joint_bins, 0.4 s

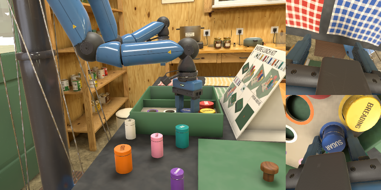R joints -9 17 76 0 -93 -41, 534 -147 60, -1 0 -100, 76 -65 0, 57. L joints 39 9 104 0 -113 -39, 387 468 156, 0 0 -100, 0 -100 0, 94. Torso joints 778. Base. Camera 550 -953 357, -20 94 -27, 98 19 -5

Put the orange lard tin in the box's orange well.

129 127 158 128 99 127 155 128 128 128 128 128 128 255 128 128 128 128
